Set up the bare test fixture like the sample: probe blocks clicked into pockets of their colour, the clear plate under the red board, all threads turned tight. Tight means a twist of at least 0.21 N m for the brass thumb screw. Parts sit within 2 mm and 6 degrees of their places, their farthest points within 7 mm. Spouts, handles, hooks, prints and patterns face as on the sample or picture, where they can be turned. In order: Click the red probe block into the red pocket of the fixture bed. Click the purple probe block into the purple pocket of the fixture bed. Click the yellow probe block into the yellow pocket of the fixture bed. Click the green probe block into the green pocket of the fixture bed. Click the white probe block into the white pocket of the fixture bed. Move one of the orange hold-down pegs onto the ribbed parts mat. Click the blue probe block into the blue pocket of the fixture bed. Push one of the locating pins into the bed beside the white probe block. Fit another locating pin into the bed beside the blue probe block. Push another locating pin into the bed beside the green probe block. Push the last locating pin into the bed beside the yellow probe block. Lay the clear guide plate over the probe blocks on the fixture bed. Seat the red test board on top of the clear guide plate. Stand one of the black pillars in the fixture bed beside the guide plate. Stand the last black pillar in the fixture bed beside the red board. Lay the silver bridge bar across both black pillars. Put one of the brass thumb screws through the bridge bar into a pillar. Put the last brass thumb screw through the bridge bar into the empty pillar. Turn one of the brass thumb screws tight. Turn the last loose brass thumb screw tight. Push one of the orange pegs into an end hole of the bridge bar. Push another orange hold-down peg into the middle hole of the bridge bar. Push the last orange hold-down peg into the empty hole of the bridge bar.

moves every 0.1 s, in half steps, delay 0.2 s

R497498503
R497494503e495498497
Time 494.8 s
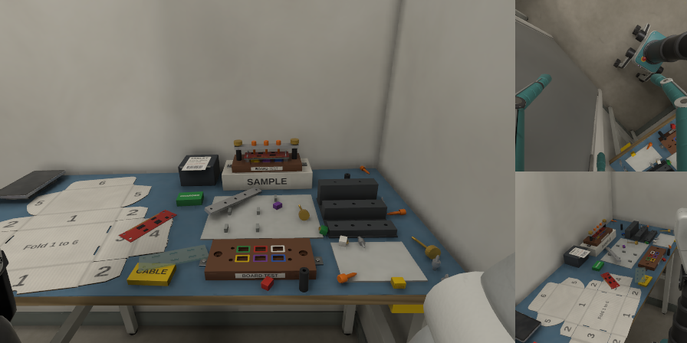C524 R527530251500600500471500596175t500404700i583548700m417548700e476450179

R497482503e488472502
R496466501e481442508
R496448501e477420513
R497436503e475412514
R499434502e477416513
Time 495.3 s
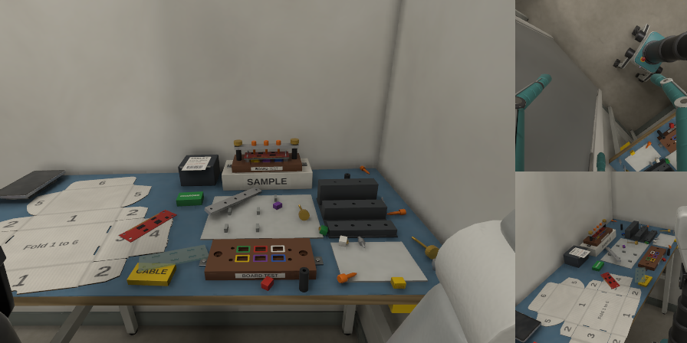C524 R527527251500600500471500596175t500404700i583548700m417548700e475445180

R499440502e482426510
R498444501e485434507
R498450501e489438503
R496446501e489436505
R496446501e491436505
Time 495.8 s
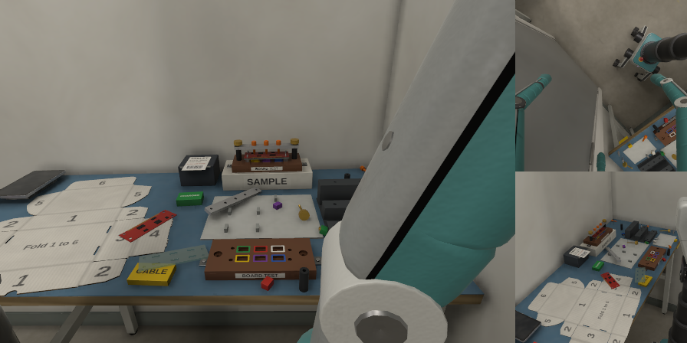C524 R527514251500600500471500596175t500404700i583548700m417548700e471427184

R497444503e489434505
R497446503e492434507
R499446502e488430510
R499448502e488430510
R498458501e491432511
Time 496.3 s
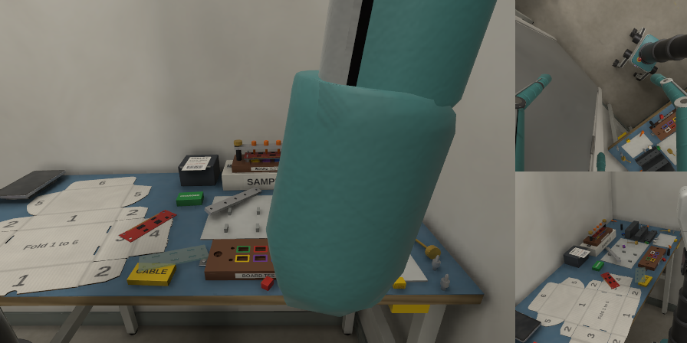C524 R527504251500600500471500596175t500404700i583548700m417548700e469413187

R496474501e492450509
hold
hold
hold
hold
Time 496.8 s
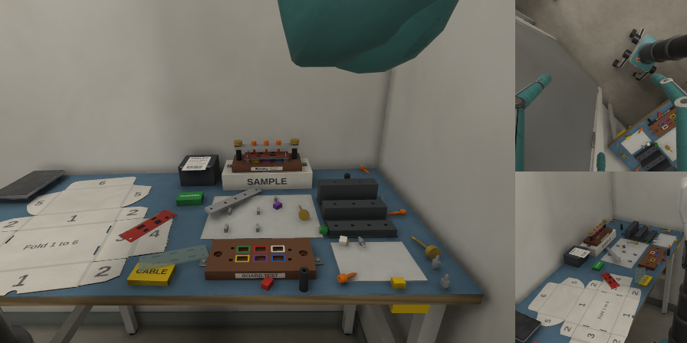C524 R527498251500600500471500596175t500404700i583548700m417548700e468399190

B500500502
R497496503 B500501507
B500502515
B500504524
B500505533
B500507541
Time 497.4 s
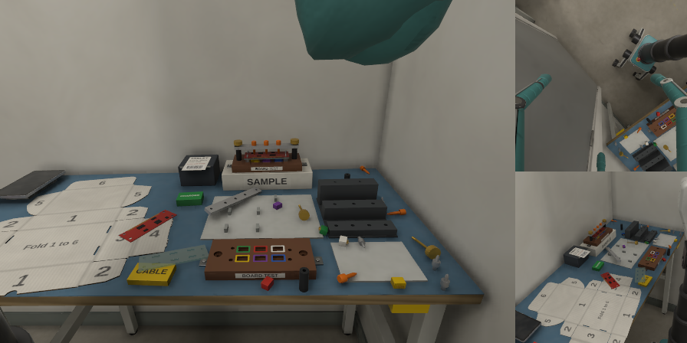C524 R528498254500600500469500595175t500404700i583548700m417548700e470399192

B500508548
B499509555
B499509562
B499510568
B500511572
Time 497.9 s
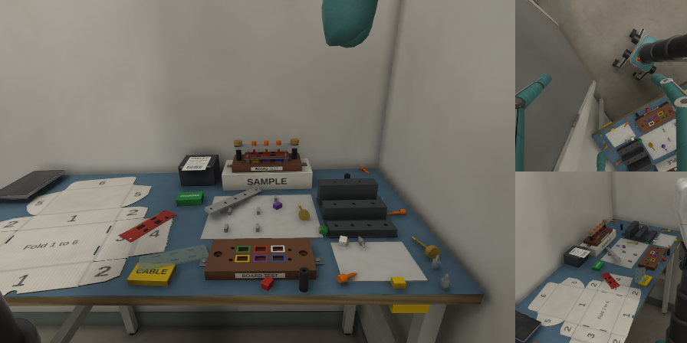C524 R532498276500600500454500589175t500404700i583548700m417548700e485399205

B499512576
B499512579
B499512581
B499512583
B499513583
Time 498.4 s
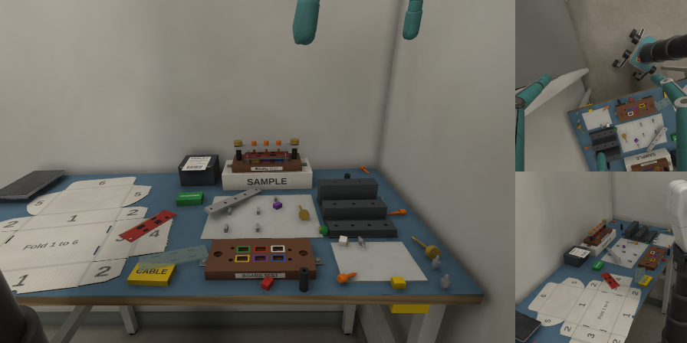C524 R532498314500600500431500573175t500404700i583548700m417548700e506399233

B499513582
B499512581
B499512578
B500511574
B500511570
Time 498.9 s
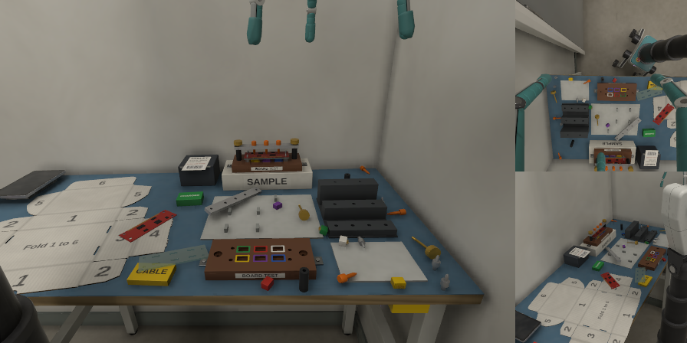C524 R520498354500600500412500548175t500404700i583548700m417548700e519399269

B499510566
B499509560
B499508553
B500507545
B500506538
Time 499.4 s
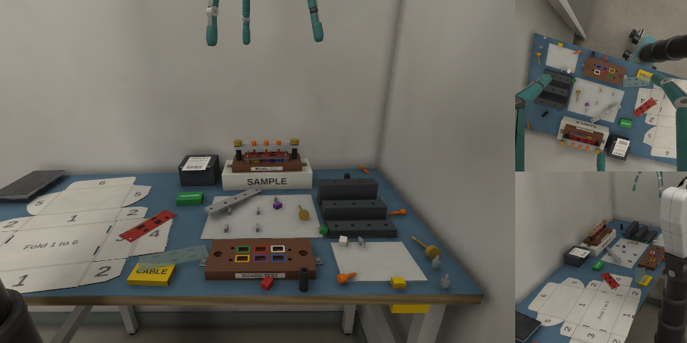C524 R500498384500600500403500524175t500404700i583548700m417548700e522399301

B500504530
B500503521
B500502512
hold
hold
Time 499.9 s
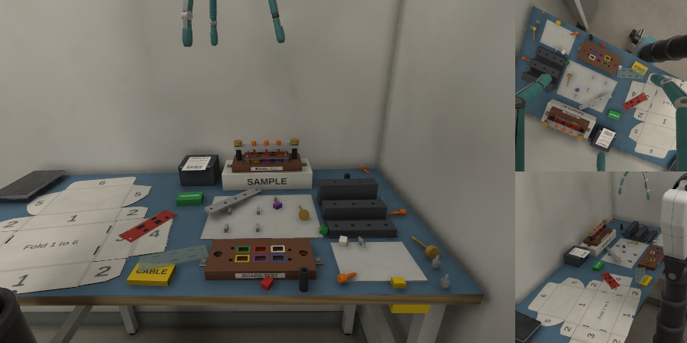C524 R487498397500600500401500511175t500404700i583548700m417548700e520399318

B500500500
hold
R499498498500498500500
R501500498500494500500
R507502494500490500500e510510491
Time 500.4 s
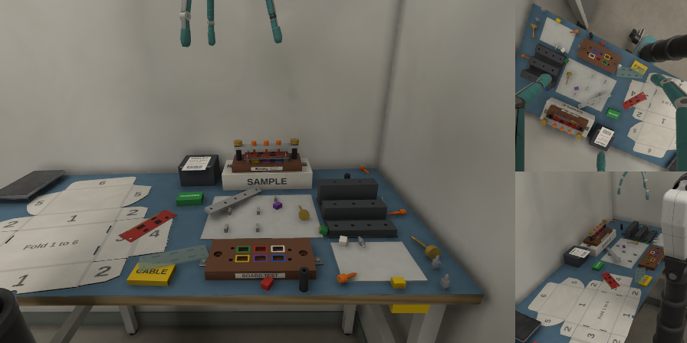C524 R487498397500600500401500510175t500404700i583548700m417548700e520399319

R512504492502484499500e509510487
R518504490501480498500e511512482
R522506489501474498500e515516479
R525508486501470498500e516518476
R529512485501466498500e517520474
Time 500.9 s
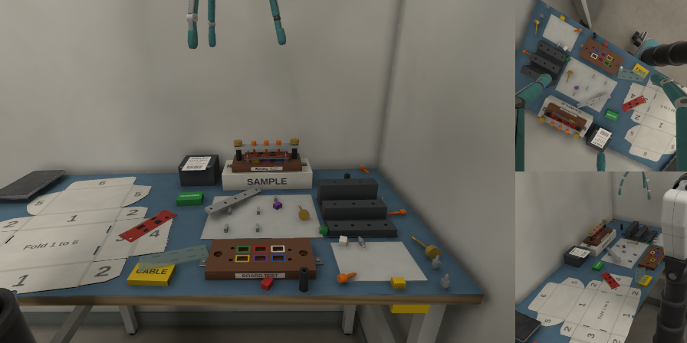C524 R489499397500600500400500503175t500404700i583548700m417548700e521400317

R531514484501462498500e519522471
R534516481501456498500e520526471
R535518479501452498500e522528468
R537522478501446498500e523530466
R539526476501442498500e523534466
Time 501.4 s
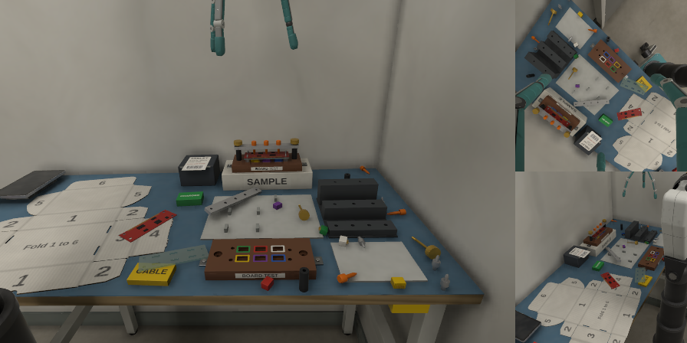C524 R495501394501600502402501478175t500404700i583548700m417548700e523403313

R539530476501438498500e523536464
R538532474499436498500e524540463
R538536472499430498500e525542465
R535540471499426498500e525546465
R531544470499422498500e525548465
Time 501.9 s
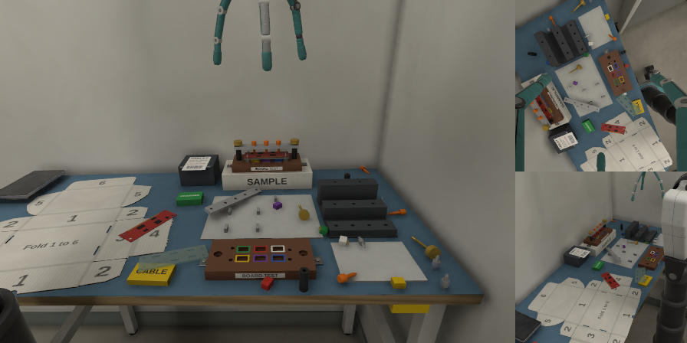C524 R504507390501600503419503441175t500404700i583548700m417548700e527409306

R529546470499418498500e524550468
R525548472499416498500
R521552473499412498500
R517556472499410498500
R513558473499406498500e522556477
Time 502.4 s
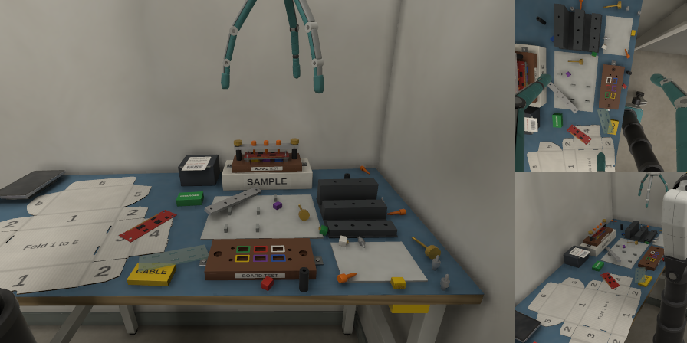C524 R511517384500600503462503407175t500404700i583548700m417548700e532419299

R509558474499404498500e521558479
R504560478500400500500e521558481
R500562479500400500500e519558486
R494562481500398500500e518556490
R490560482500398500500e517556493
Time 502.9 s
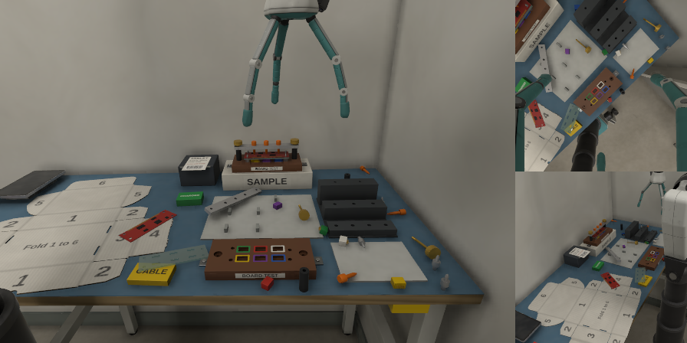C524 R514529379499600502527502404175t500404700i583548700m417548700e537430295

R485560486500396500500e516554499
R484558488502396499500e514552498
R481558491502396499500e513550502
R479556492502398499500e512548505
R477554492502398499500e511544507
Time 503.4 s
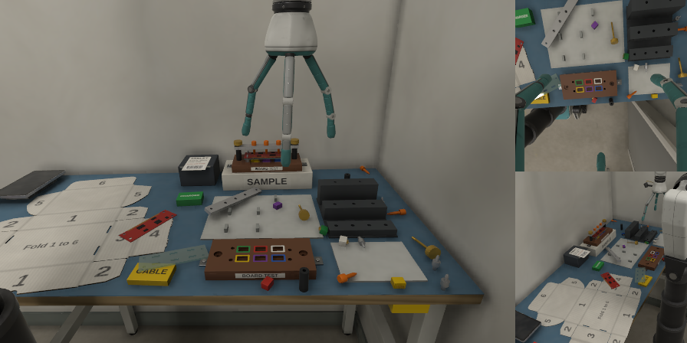C524 R513542376497600501584503447175t500404700i583548700m417548700e540442295

R475550495502400499500e509544510
R474548495502402499500e509542510
R474544497502404499500e508538512
R474542497502408499500e507532515
R475540499502410499500e505534517
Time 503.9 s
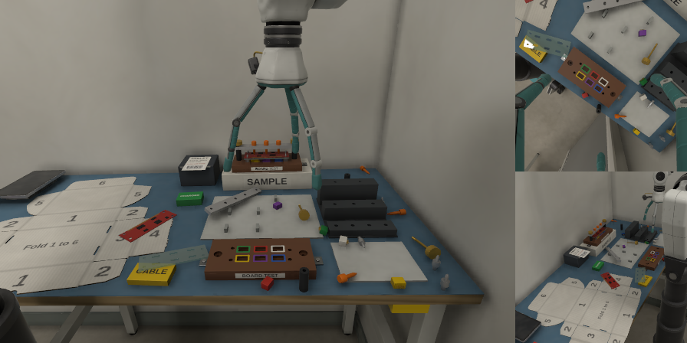C524 R509553375497600501599503515175t500404700i583548700m417548700e543452297

R475536499502414499500e505530515
R475532501502420499500e505526515
R477530501501424498500e505522515
R477526501501430498500e503520518
R479524500501434498500e503518516
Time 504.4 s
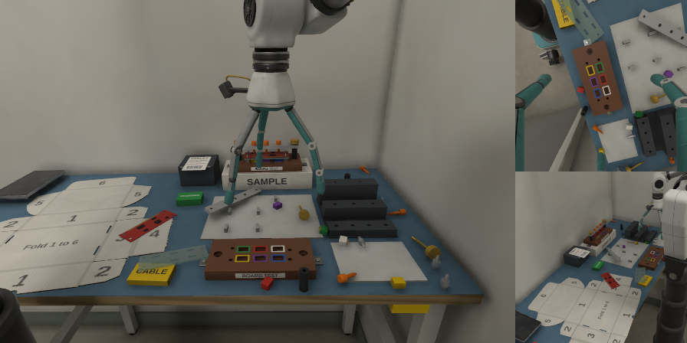C524 R505562375497600500571502571175t500404700i583548700m417548700e544459301

R482520501501440498500e502514514
R484518501502446499500e503514510
R485516500502452499500
R485512500500458500500
R487510500499464498500
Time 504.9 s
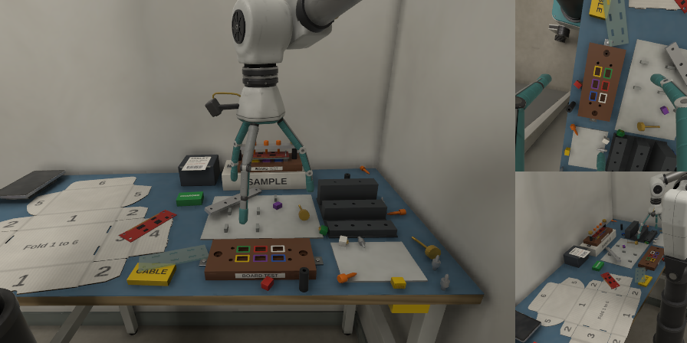C524 R501567375499600500532500595175t500404700i583548700m417548700e545463305

R489508499499472498500
R492506500501478498500
R493502498502486499500
R495500497500492500500
hold
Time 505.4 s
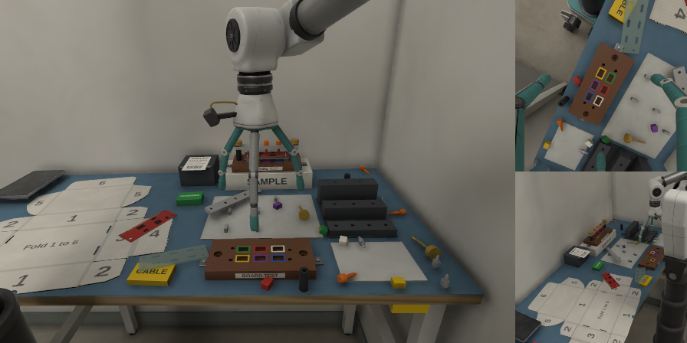C524 R499570376500600500507500600175t500404700i583548700m417548700e545465307

R498498499
hold
hold
hold
hold
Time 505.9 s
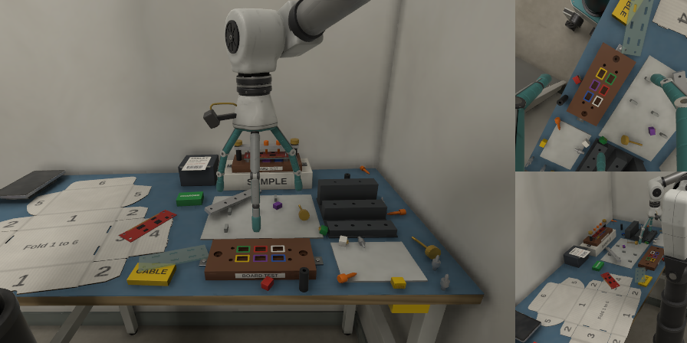C524 R499570376500600500504500600175t500404700i583548700m417548700e545465308

R495496497
hold
R493496498
R495496497
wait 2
Rt500503500i498499500m502499500
R497498497t500508500i493496500m507496500
R498498494t500512500i490494500m510494500
R498498492502500501500t500511500i490495500m510494500
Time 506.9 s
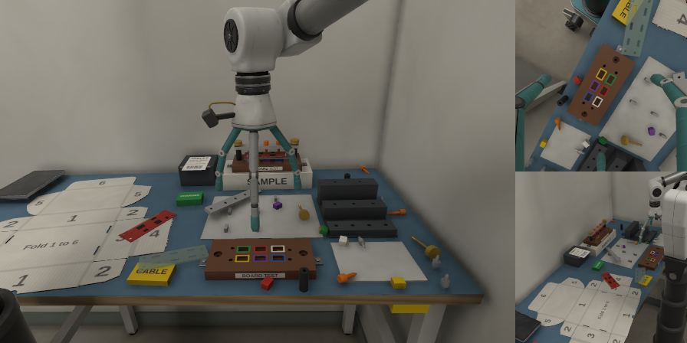C524 R499570375500600500504500600175t500405700i583548700m417548700e545465308

R498498492t500511500i491495500m509495500
R497498490t500511500i490495500m510495500
R497498490501500502500t500511500i491494500m509495500
R497498490t500511500i491494500m509494500
R497498490501500502500t500511500i491494500m509494500
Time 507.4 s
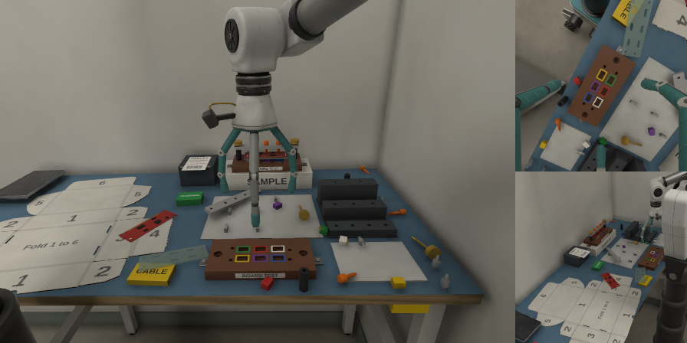C524 R499570375499600501504499600141t500423700i567539700m433539700e545464306

R497498490502500501500t500511500i490495500m510494500
R499498490t500511500i490495500m510495500
R499498490502500501500t500511500i490495500m510495500
R499500490t500511500i490494500m510494500
R497500490501500502500t500512500i490494500m510494500
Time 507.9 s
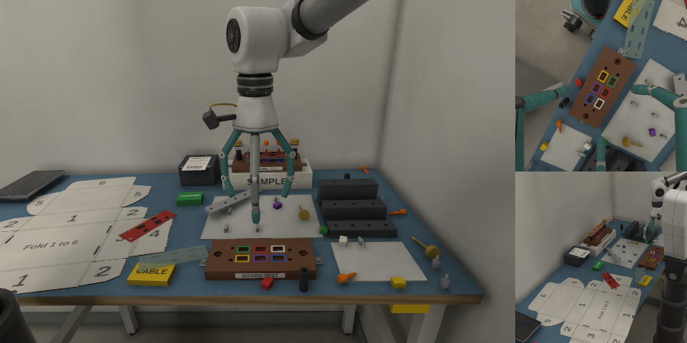C524 R499570373498600501504499600106t500442700i552530700m448530700e545463304

R497500489501500502500t500512500i490494500m510494500
R497500489501500502500t500512500i490494500m510494500
R498500488501500502500t500512500i490494500m511494500
R498500488t500512500i489494500m511494500
R498500488502500501500t500513500i489494500m511494500e496496478
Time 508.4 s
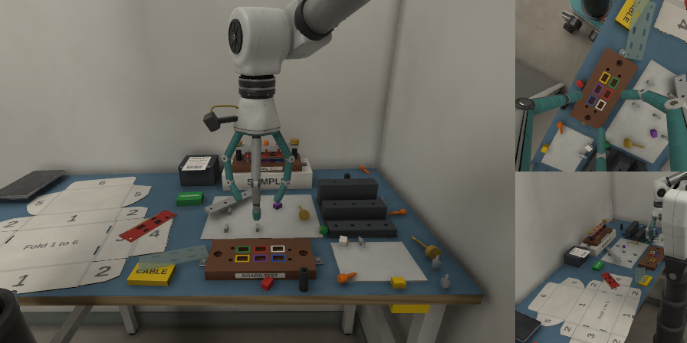C524 R499570371497600502504498600069t500461700i536521700m464521700e545462301

R497502489503500503500t500513500i489494500m511494500
R497502489t500506500i489493500m511494500
R498502488t500506500i495497500m505497500
R498502488501500502500i495497500m505497500
R498502488t500508498i492495497m508495497
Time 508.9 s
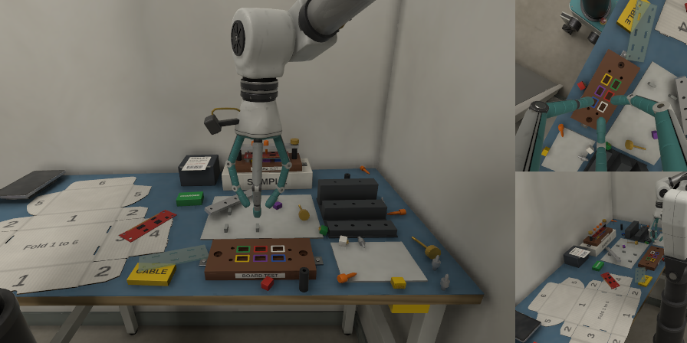C524 R499571369495600503504497600030t500480700i519511700m481511700e544461298

R498504488501498502500t500501500i498499500m502499500
R497504489t500499500
R497504489502500501500
R498504488
R498504486501500502500
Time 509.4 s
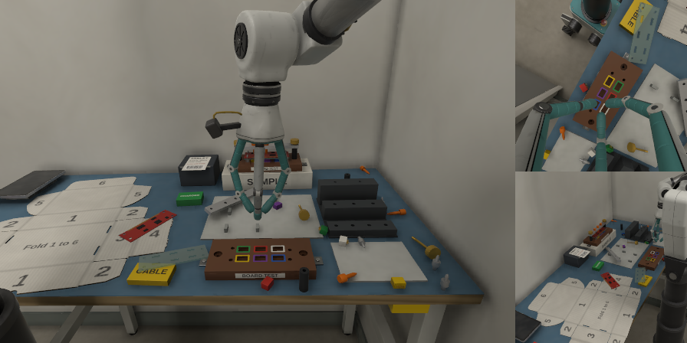C524 R499572367494600504503496600018t500485699i513508699m487508699e544460296

R498506486501500502500
R497506489501500502500
R498508488501500502500
R497508489502500501500
R498508488502500501500
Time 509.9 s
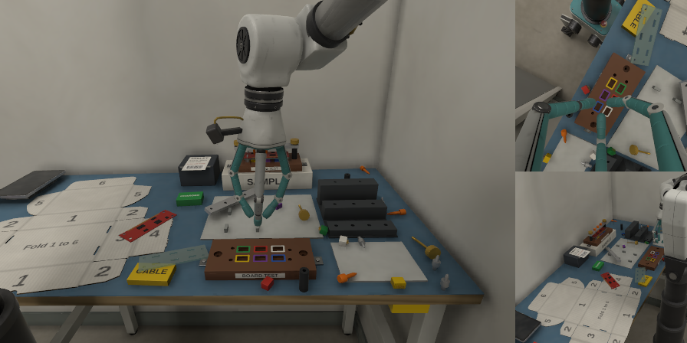C524 R499573365493600505504496600020t500484699i514508700m486508700e543458294

R498508488
R498510488501500502500
R497510489501500502500
R497512489501500504500
R497512489
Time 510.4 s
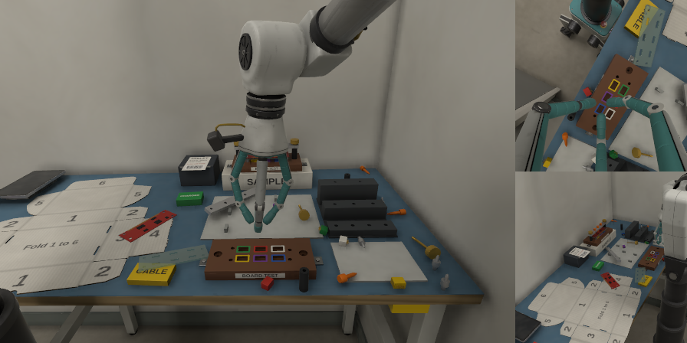C524 R499575363491599506504494600020t500484699i514508700m486508700e543457292

R498512488
R498512488502500501500
R499514490
R499514490
R497516490501500502500
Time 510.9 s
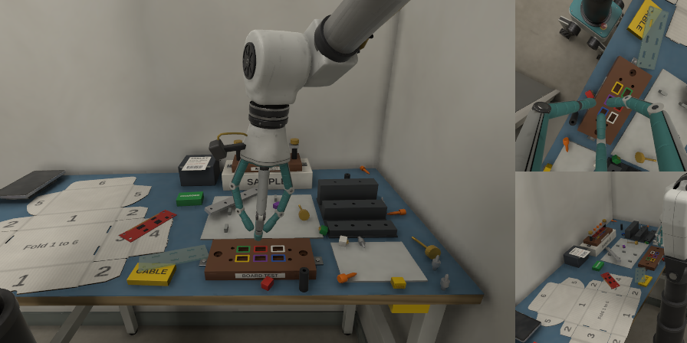C524 R499578360490599507504494600020t500484699i514508700m486508700e542457291

R497516489501500502500
R497516489
R497518489502500501500
R497518490
R497520490501500502500
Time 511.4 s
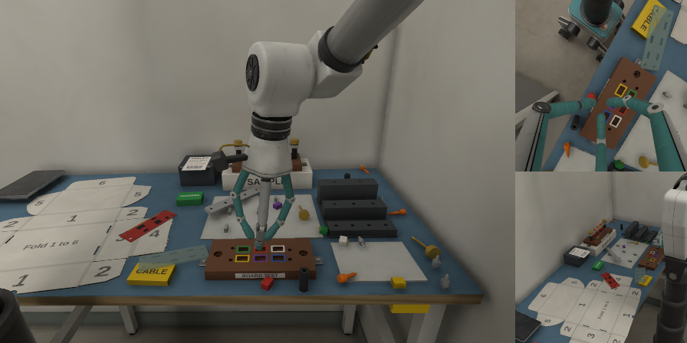C524 R499582359488599507504493600020t500484699i514508700m486508700e542456291

R497520490501498502500
R498522492
R498522492502500501500
R497524490
R497524490501500502500
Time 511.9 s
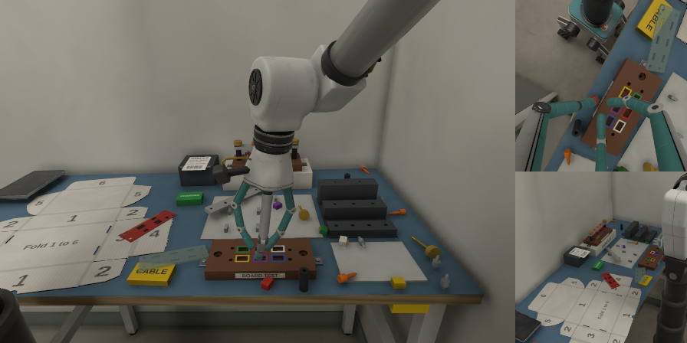C524 R499586357487599508503492600020t500484699i514508700m486508700e542457292

R498524492501500502500
R498522494501500502500
R498518494
R496512495
R496506495
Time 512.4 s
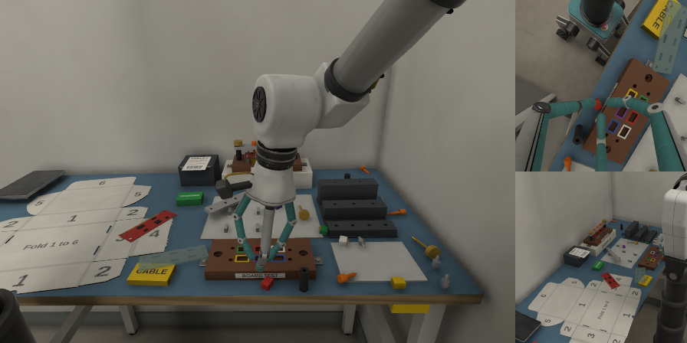C524 R499591355486599509504491600020t500484699i514508700m486508700e543458294

hold
hold
hold
R496510501
R496522501
R496538501
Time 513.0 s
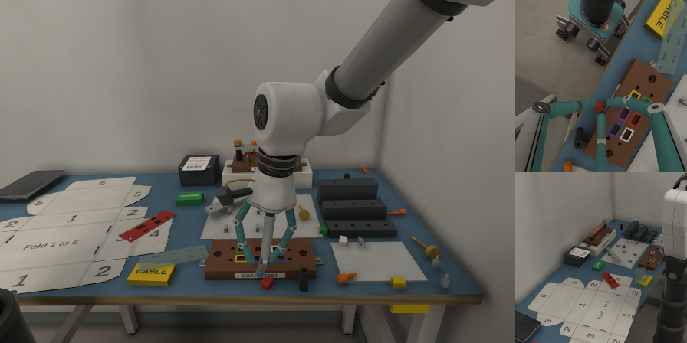C524 R499593355485599509504491600020t500484699i514508700m486508700e543459295

R494546500
R494542500
R496534499
R497520497
R496512495
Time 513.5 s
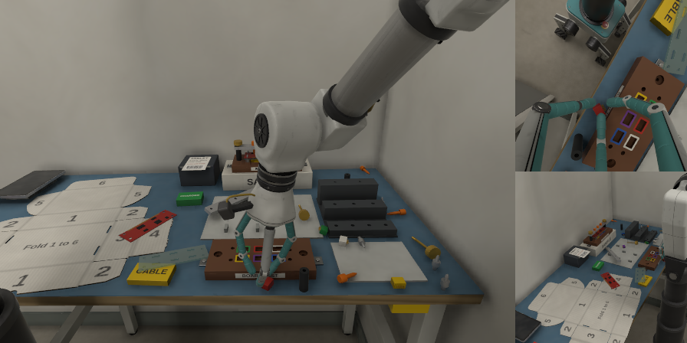C524 R499600355485599509504491600020t500484699i514508700m486508700e544463300

R497504490
R495502485
R495498483m498499501
R494492487m498497501
R494476495
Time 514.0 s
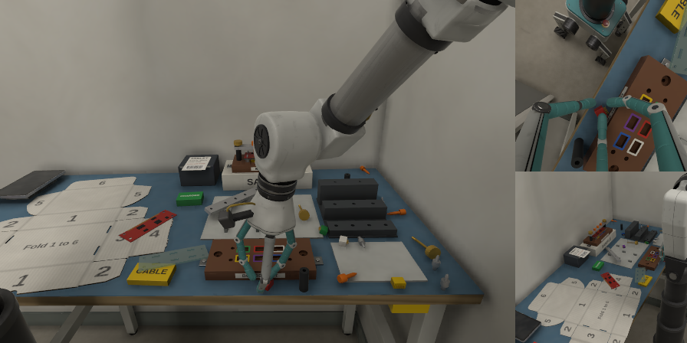C524 R499603355486599510504491600020t500484699i514508700m487511699e545464301

R497460503m498497500e495482470
R495452506m500499500
R495456506m501501500
R496472501
hold
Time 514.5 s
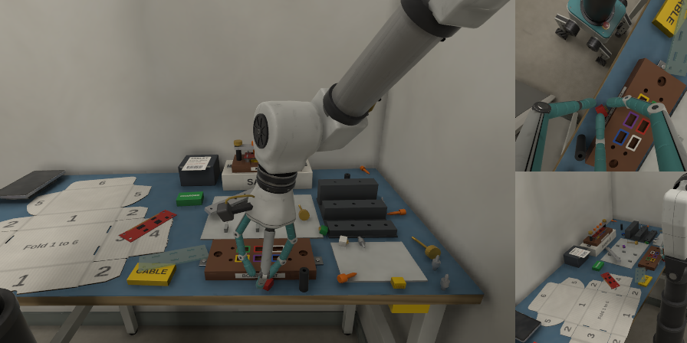C524 R499598354486599509504491600020t500484699i514508700m485507700e544461297

hold
hold
hold
R498496501502500499500t500495500i505503500m495503500
R499496502504498499500t500489500i509505500m490505500
R497494505506498498500t500485500i513508500m486508500
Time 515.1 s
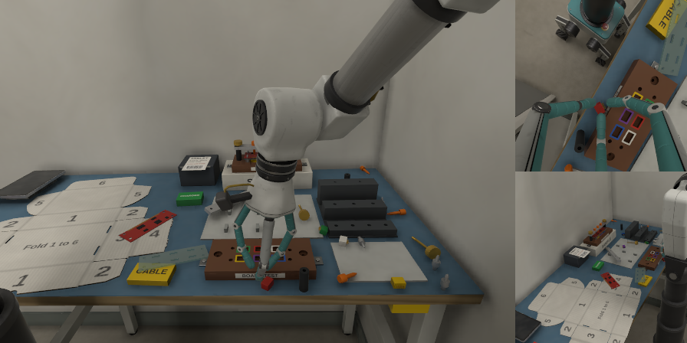C524 R499595354485599509504491600020t500483699i514508700m486508700e543460295

R498494507506498498500t500483500i515508500m485508500
R500492508507496496500t500483500i515509500m485509500
R501492510507496496500t500483500i515509500m485509500
R501490510509496495500t500483500i515509500m485509500
R500490513509496495500t500488500i512506500m489507500
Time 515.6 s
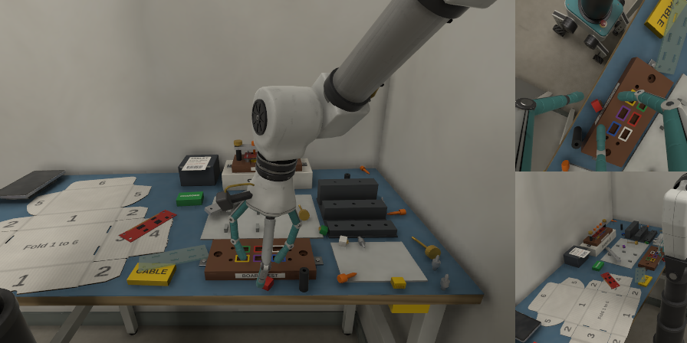C524 R499594356487598513502487599069t500459700i535520700m465520700e543459294

R500490513509496495500
R502492514509496495500
R502492514509496495500
R502492514509496495500
R502492514509496495500
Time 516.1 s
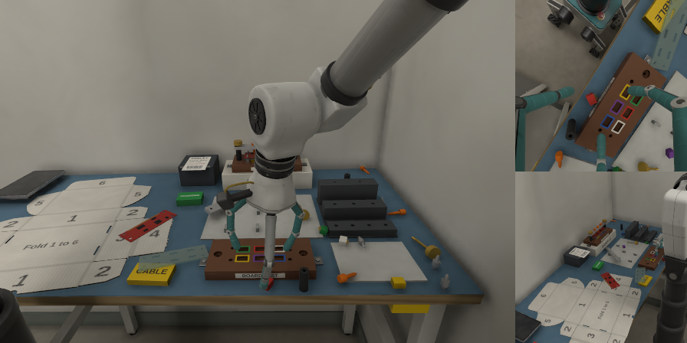C524 R500592359489598518498481598099t500444700i549528700m452528700e543458293

R503494516509498495500
R503494516508498493500
R503494516508496493500
R503494516508496493500
R503496516509496495500
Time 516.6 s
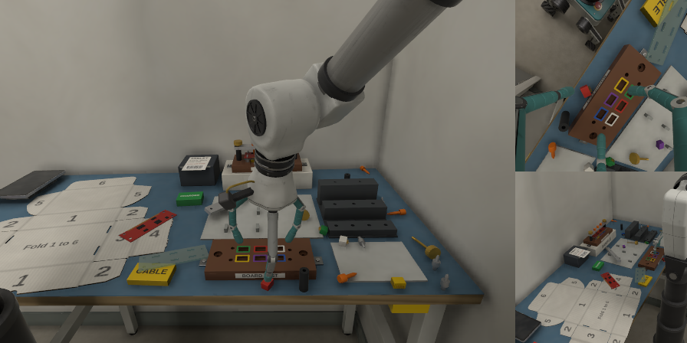C524 R502591362493597524495475597099t500444700i549528700m452528700e543458292

R502496514509496495500
R502498514507496496500
R502498514507496494500
R502498514508496493500
R502498514508496493500
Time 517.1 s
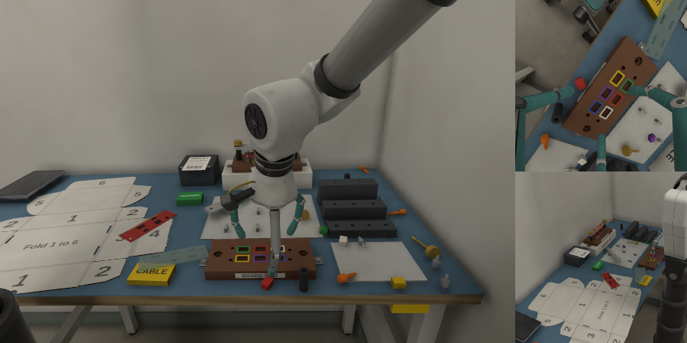C524 R503591366495595530492470595099t500444700i549528700m452528700e543459292

R502498512509496495500
R502500512509498495500
R501502510508498493500
R501502510508498493500
R501502510507496494500
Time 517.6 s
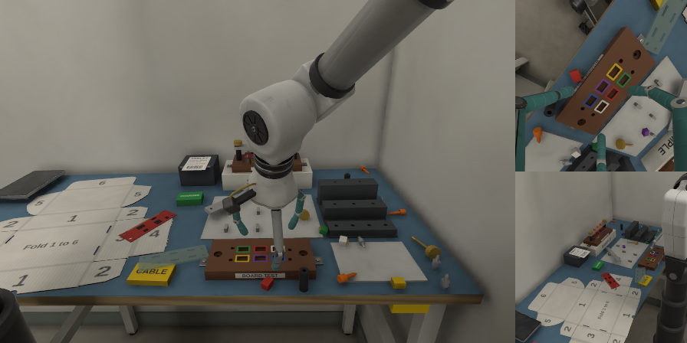C524 R505591369498594535488465593099t500444700i549528700m452528700e543459293

R500502508505496496500
R499500504503498497500
hold
hold
hold
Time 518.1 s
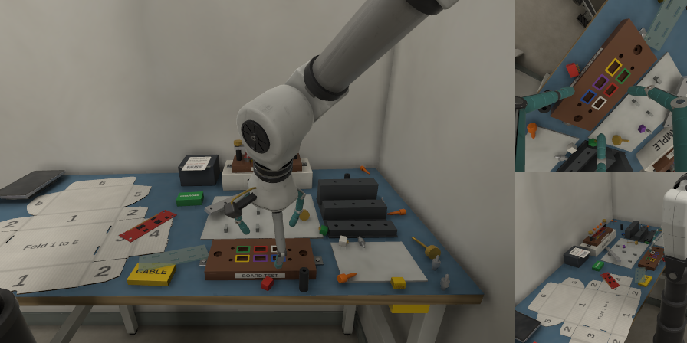C524 R506591371500592539485462591099t500444700i549528700m452528700e543460293

hold
R496510499
R496522499
R498538499
R498546499
R498544499
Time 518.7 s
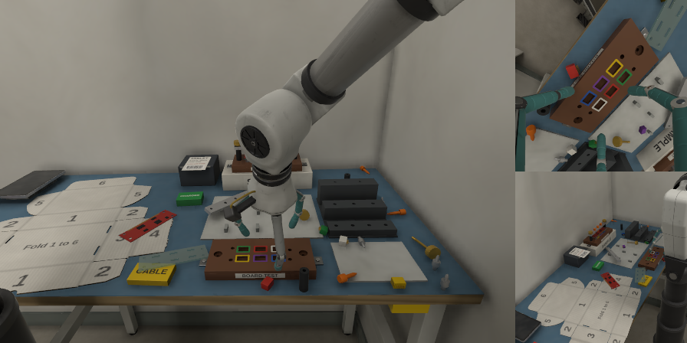C524 R505593371501592539485461591099t500444700i549528700m452528700e543461295

R498534499
R498520499
R495512497
R489504497
R484500494
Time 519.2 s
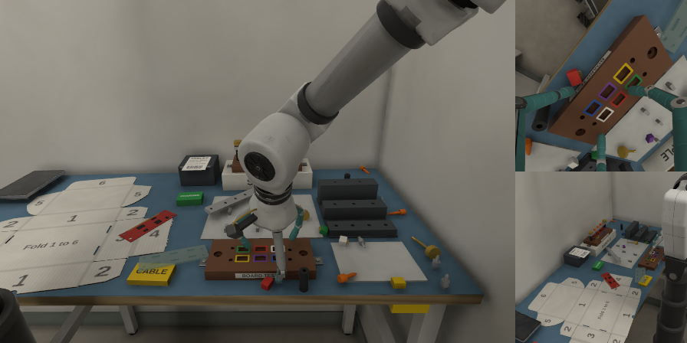C524 R506601371501592539485461591099t500444700i549528700m452528700e544465301

R477498492
R476498490t500499500
R479498492
R481498493
R486500496t500499500
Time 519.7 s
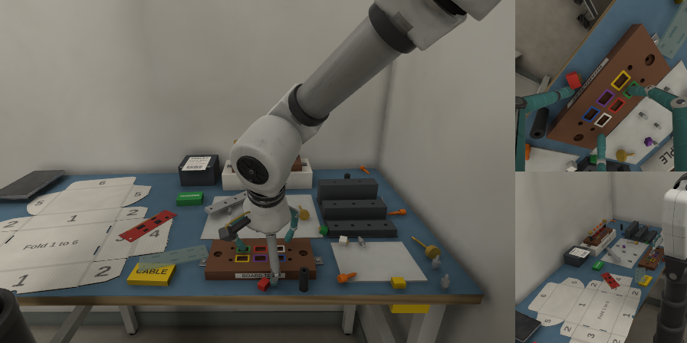C524 R503601370501592539485461591099t500444700i549528700m452528700e545466302

hold
hold
hold
R493498498
R489498497
R480498498
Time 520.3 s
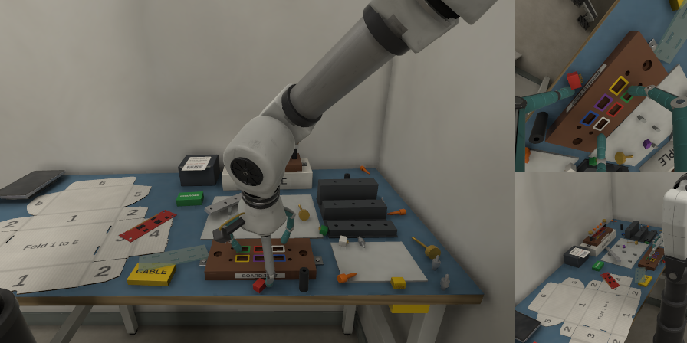C524 R501601370501592539485462591099t500444699i549528700m452528700e545467303

R474498497
R470498497
R472498496t500499500
R472498498
R476498497
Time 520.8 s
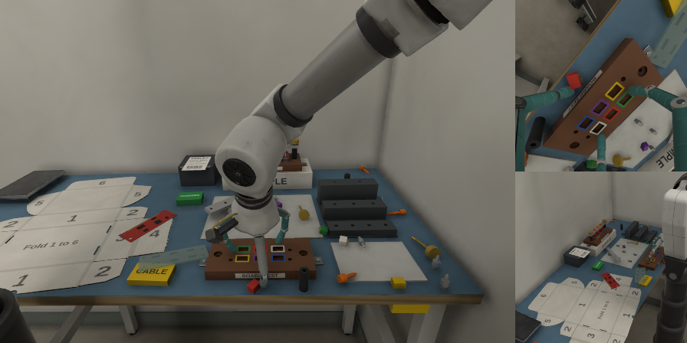C524 R497601369501592539485462591100t500444699i549528700m452528700e545468305

R483494499t500499500
R491486498t500502500i498499499m502499499
R498472499t500505500i496498500m503498500
R502458499i496498500m504497500e493474450
R504454499t500505500i495498500m504497500
